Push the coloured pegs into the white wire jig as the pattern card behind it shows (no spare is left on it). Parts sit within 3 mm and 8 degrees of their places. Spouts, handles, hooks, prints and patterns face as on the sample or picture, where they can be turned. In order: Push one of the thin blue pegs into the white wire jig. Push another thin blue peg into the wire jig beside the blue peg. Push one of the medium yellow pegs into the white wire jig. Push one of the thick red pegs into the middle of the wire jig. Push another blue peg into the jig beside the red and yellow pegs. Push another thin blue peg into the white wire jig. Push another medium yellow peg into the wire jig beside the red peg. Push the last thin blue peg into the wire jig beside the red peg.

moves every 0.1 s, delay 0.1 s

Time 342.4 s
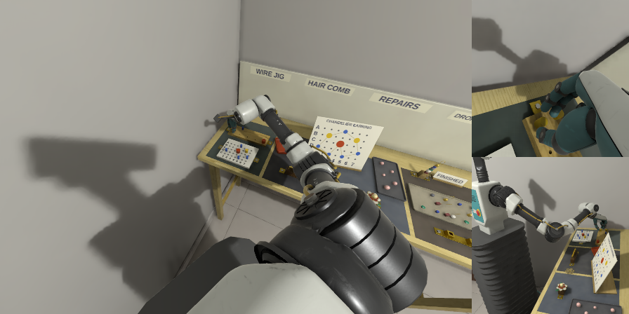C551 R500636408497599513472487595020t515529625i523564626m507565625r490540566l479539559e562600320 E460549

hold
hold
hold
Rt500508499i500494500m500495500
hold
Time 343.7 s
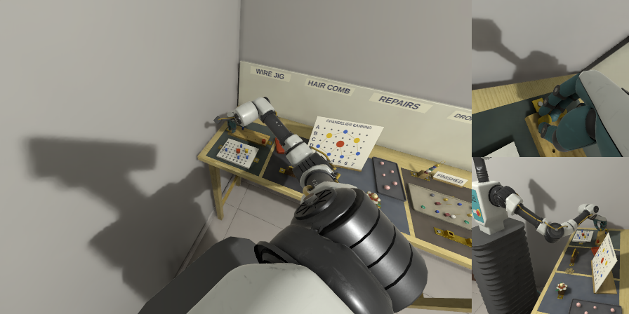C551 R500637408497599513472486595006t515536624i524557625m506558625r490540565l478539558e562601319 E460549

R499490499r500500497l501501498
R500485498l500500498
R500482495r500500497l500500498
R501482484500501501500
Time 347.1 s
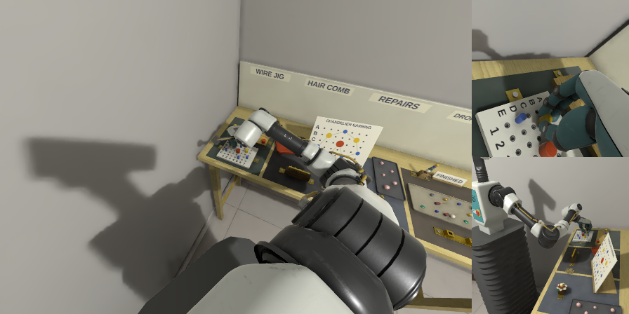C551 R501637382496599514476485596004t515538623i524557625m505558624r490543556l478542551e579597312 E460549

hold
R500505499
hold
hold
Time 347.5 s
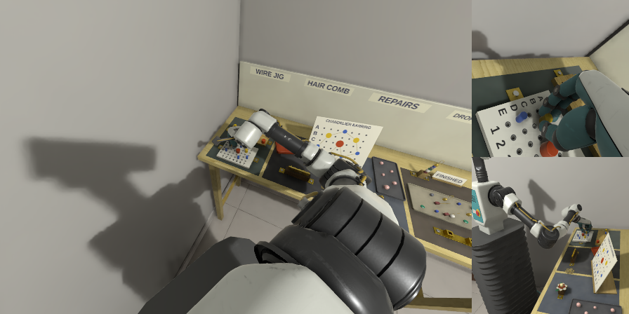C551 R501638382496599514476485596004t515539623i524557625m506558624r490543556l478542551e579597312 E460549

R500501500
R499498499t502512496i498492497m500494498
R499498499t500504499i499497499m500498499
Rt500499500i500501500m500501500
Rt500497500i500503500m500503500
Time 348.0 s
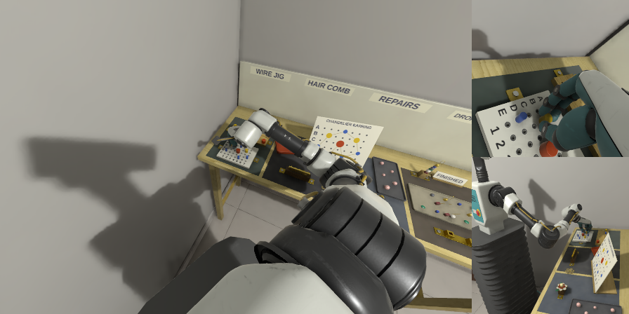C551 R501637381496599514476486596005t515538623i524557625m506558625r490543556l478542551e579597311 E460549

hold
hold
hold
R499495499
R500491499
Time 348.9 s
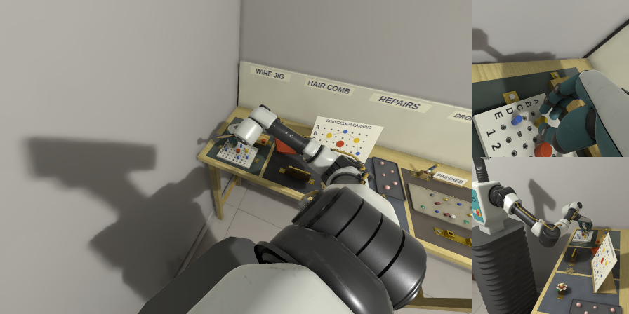C551 R501634382496599514476486596010t515535623i524560625m506561625r490543556l478542551e580595313 E460549

R512490531m501501500r500499504l500498503
R514495536500501500500t500498501r501497504l501498505
R515497539500501500500r501498504l501499504
R515498539500502500500l501499504
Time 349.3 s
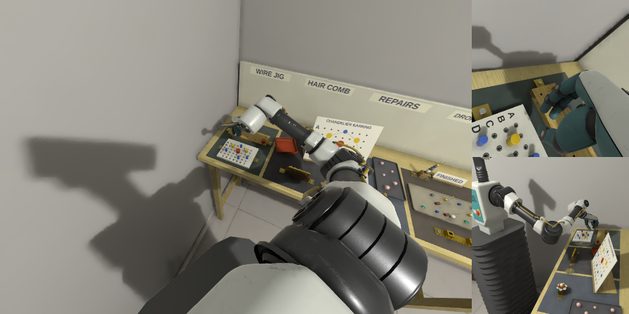C551 R506630393496599513477486596015t515532624i524562625m506562625r490541561l478540555e578591316 E460549

R515500538r500500502
R514502535r499500502l500500501
R510506524501501499500r499501501
R505508513r500501501
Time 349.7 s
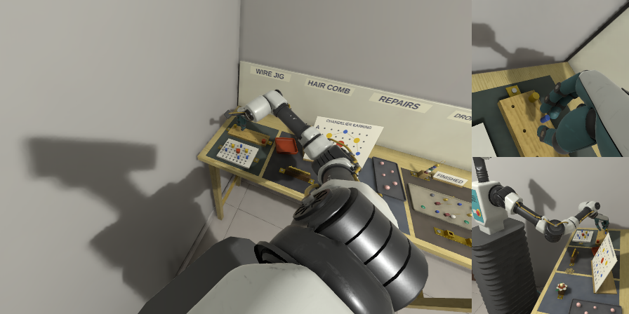C551 R512631408497599513479487597015t515532624i524562625m507562625r490539565l479539559e573592320 E460549

R502510505r500501501
R501510501
R500508498
R500505498
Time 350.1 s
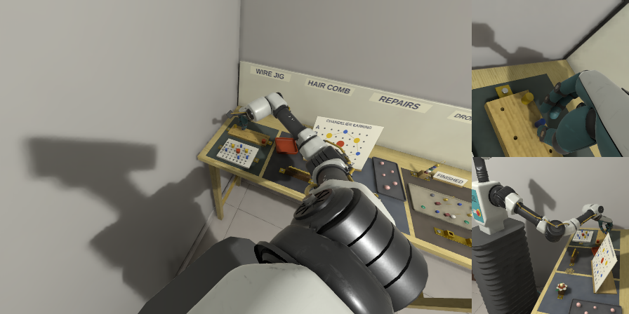C551 R513635413497599513479486597015t515532624i524562625m507562625r490540566l479539559e570595320 E460549

hold
hold
R499498499
hold
hold
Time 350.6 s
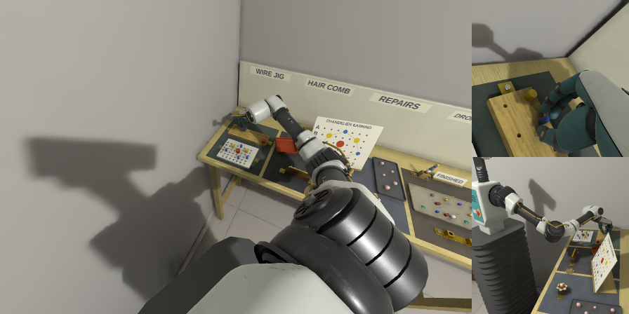C551 R513637412498599514479486597015t515532624i524562625m507562625r490540566l479539559e570595319 E460549

Rt500505500i500495500m500496501
hold
Rt500505500i500495500m500495500
Rt500505500i500495500m500494500
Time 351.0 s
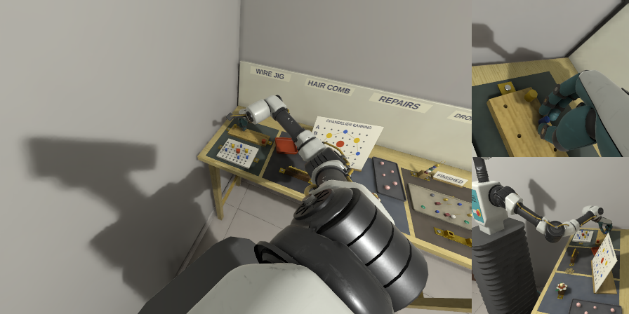C551 R513637413497599514479486597008t515536624i524558625m507559626r490540566l479539559e569595319 E460549

Rt500505500i500495500m500494500
Rt500501500i500494500m500494500
Rt501504499i499498499m499498499
Rt501509497i498497498m499497497r500500498l500501498
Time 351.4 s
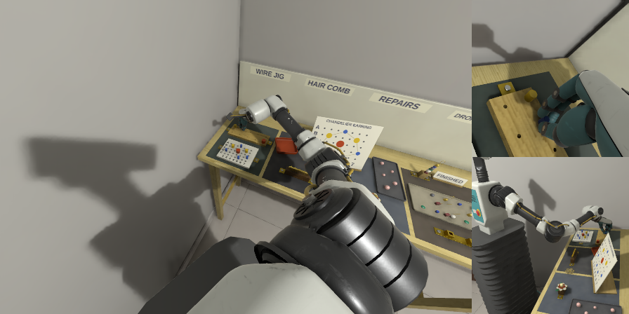C551 R513637413497599514479486597002t515537625i525554626m507554626r490540566l479539559e569595320 E460549

R500497499i499499498r500500497l501500497
R500493498t501510497i499496499m500496498l501500497
R500488498t500507498m500497499r500500497l501500498
R499483497r500500497l500500498
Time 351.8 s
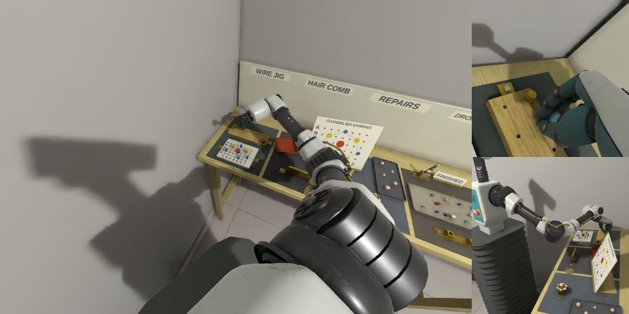C551 R513636412497599514479486597001t515539624i524556626m506554625r490540563l479539557e570595320 E460549

R497481491500499500500t500506498l500501498
R493481479500498500500r500501498
R491486467500497500500
R488491458500496501500
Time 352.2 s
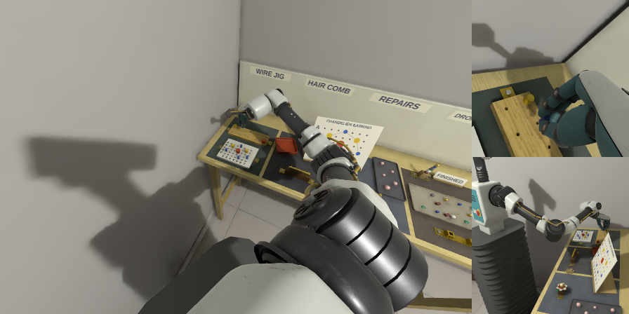C551 R512629407497599514478486596001t515539624i524555626m506554625r490541560l479540554e573592320 E460549

R487496454500496500500
R485498453500496500500t500507498i499495498r500501499l500500499
R485498453499496500500t500508498m500497499
R486499454499496500500t501509497m500496498r500501498l500501499
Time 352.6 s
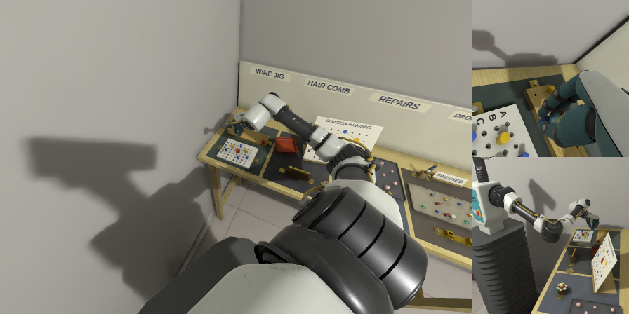C551 R506628390496599514473485595001t515539624i524554626m506554625r490542560l479540554e581587316 E460549

R486500455499496500500l500501499
R486501456500496500500
R488503463500496500500
R493506476
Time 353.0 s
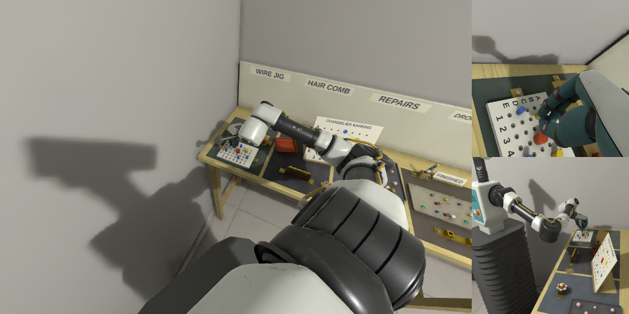C551 R502629374495599514468485594000t515539624i524555626m506554625r490542558l478541553e586585314 E460549

R496508488499499500500
R498509496
R499509499
R500506500
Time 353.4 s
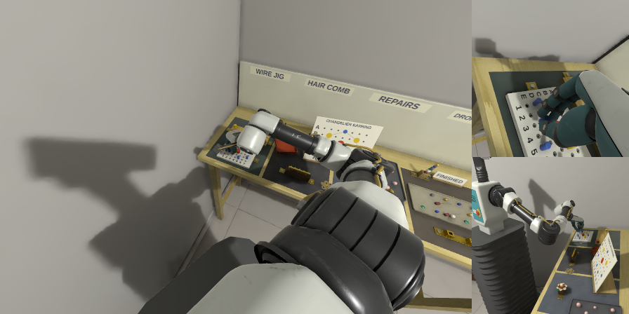C551 R500633368495599513466486593000t515539624i524555626m506554625r490542558l478541553e587587312 E460549

R499503499
hold
hold
hold
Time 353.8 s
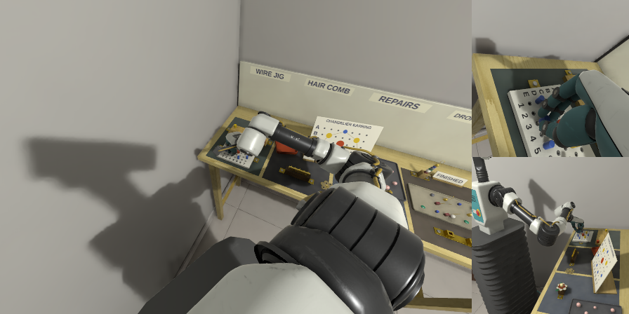C551 R500634368495599513466486593000t515539624i524555626m506554625r490542558l478541553e586589311 E460549

R499500499
R499501499
R499502499
R499502499
R499502499
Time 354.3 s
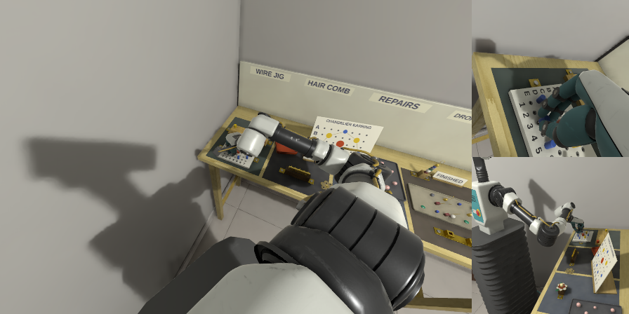C551 R500635368495599513466486593000t515539624i524555626m506554625r490542558l478541553e586589311 E460549

R499502499
R500502499
hold
R500501500
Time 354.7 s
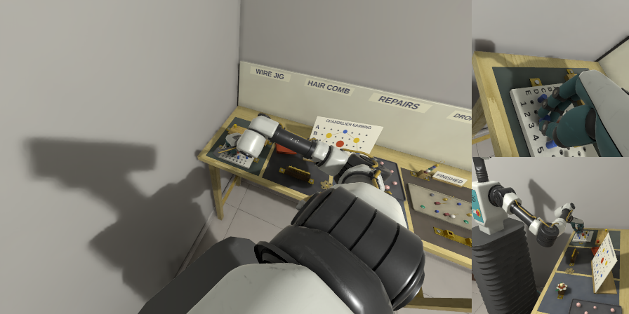C551 R500636368495599513466486593000t515539624i524555626m506554625r490542558l478541553e586590311 E460549

R499501500
hold
R499502499t501511497i498493498m500495498r499501499l500500499
R500503500t501512496r499501498
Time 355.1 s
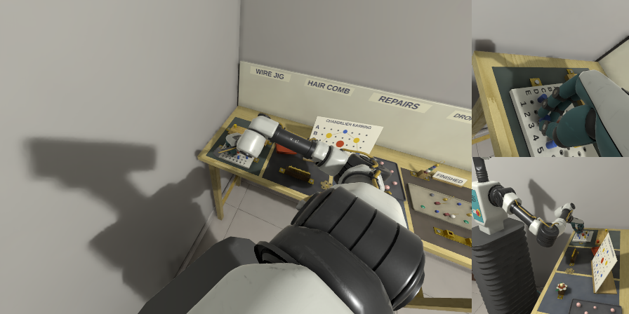C551 R500636368495599513466486593000t515540624i524555626m506554625r490542558l478541553e586590311 E460549

R500505500m499494498
R500506500i498493497l500500499
R499507499
R500507500m500496498
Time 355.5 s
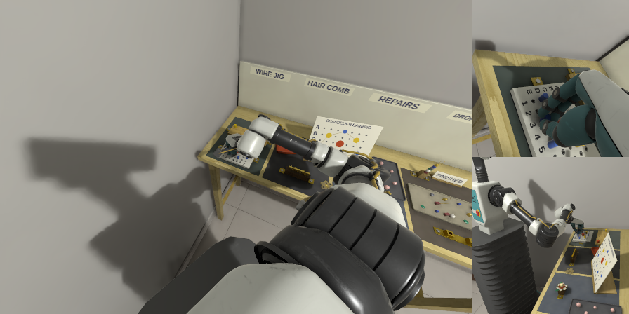C551 R500637368495599513466486593000t515541624i524555626m506552625r490543556l478541552e586591310 E460549

R500507500
R500506501
hold
R500505501
hold
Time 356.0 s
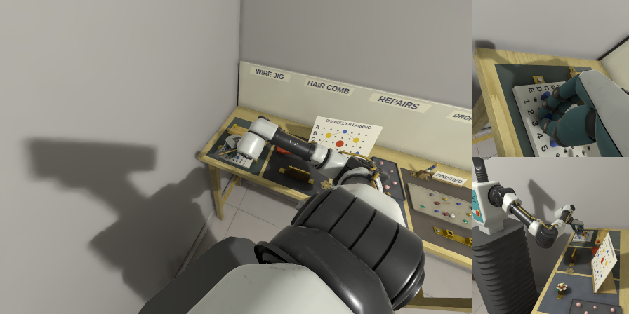C551 R500638368495599514466485593000t514542623i524555626m506550624r490543556l478541551e585592310 E460549

hold
R501505500
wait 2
R501504500
hold
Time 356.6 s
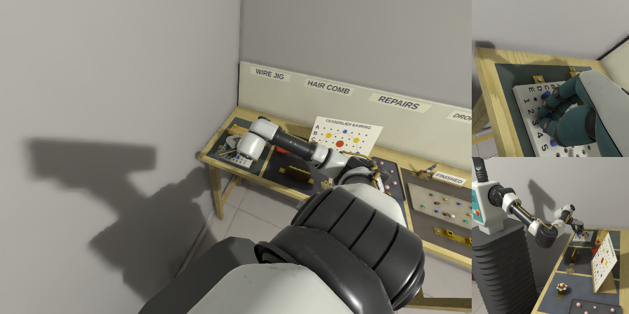C551 R500638368495599514466485593000t515543623i524555626m506551624r490543556l478541551e586592310 E460549

hold
R500501500
R499498499
Rt501504498i498495498m500500499r500499502l501500501
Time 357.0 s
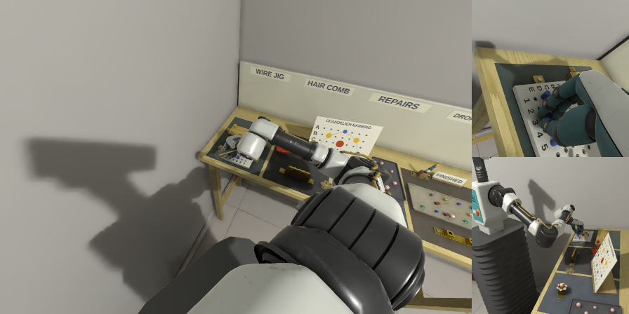C551 R500638368495599513466486593000t515543623i524555626m506551624r490543556l478541551e586591310 E460549

R499498499t501497500i499501499m501505500r501496504l501499503
Rt501491501i500504499m501509501r500498508l501498507
Rt500491502i500504500m501509502r500499507
Rt500491501i499503499m500509502
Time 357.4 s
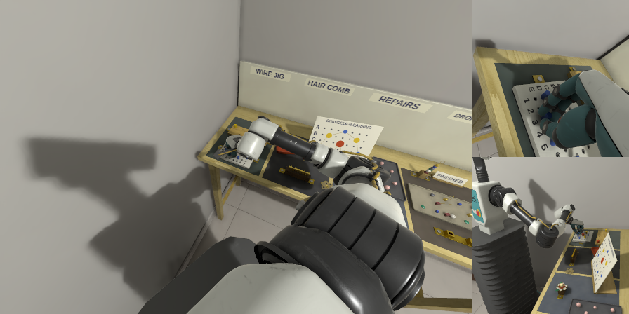C551 R500638367495599513466486593001t515540623i525558626m506554623r490540561l478540554e586591309 E460549

Rt500492501m500507502r500500502l500500502
R498499501t500494501m500503501r500500501
R498499502t500495501i499500500m500499500r500500501
R499500502i500499501
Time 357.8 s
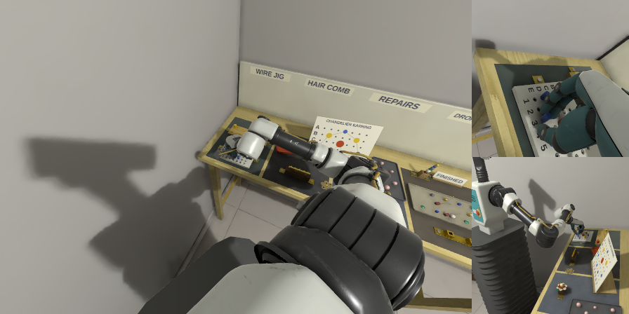C551 R500638367495599513466486593013t515533624i524561625m506563626r490540565l478539559e586591310 E460549

Rm500498499
Rt500499500
Rm500499500
Rt500500501
R499498500t500501501
R499494500
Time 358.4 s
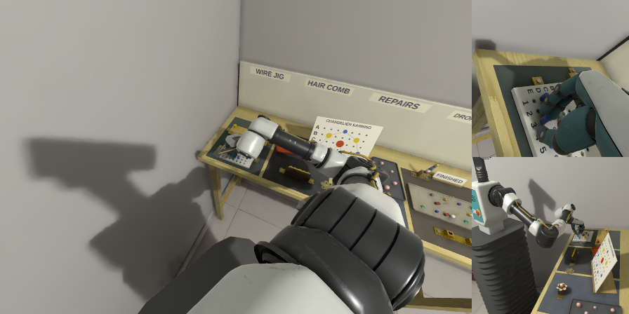C551 R500637368495599513466486593015t515531624i524560626m506561625r490540566l478539559e585592310 E460549

R499489501499500499500t500501500
R499486502495500498500t500502499
R498487505492500497500
R496493509489500496500
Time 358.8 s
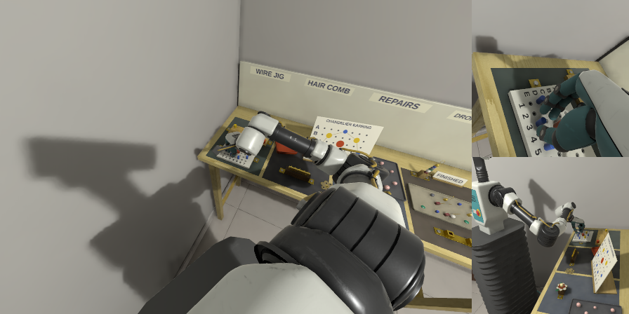C551 R500634369496599511466489593013t515532625i524560626m506560625r490540566l478539559e585590311 E460549

R495498510490500496500
R495501508492500497500
R497502504495500498500
R499503501
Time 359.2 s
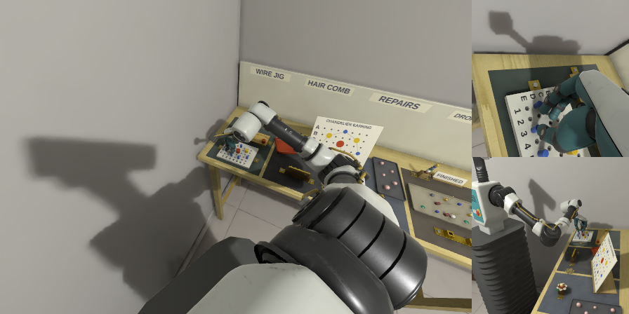C551 R499633372501600497466503594012t515533624i524560626m506560625r490540566l478539559e577596314 E460549

R500504499
R500504498
R500506498
R500508499
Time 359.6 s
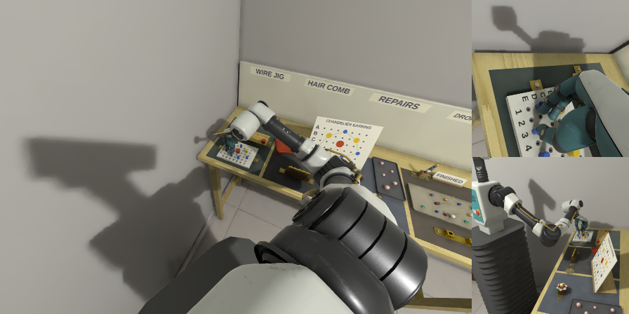C551 R498634372502600495465505594012t515533624i524560626m506560625r490540566l478539559e575597314 E460549

R500510499
hold
R501510500t501499501
hold
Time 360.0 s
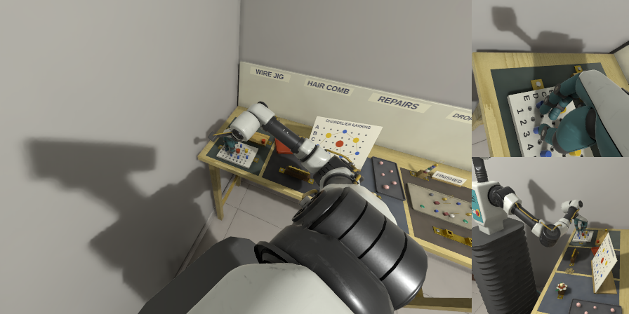C551 R498635373502600495465505594011t514534624i524560626m506560625r490540566l478539559e575598315 E460549

hold
hold
R500504500t502498502
R500499500t502497502
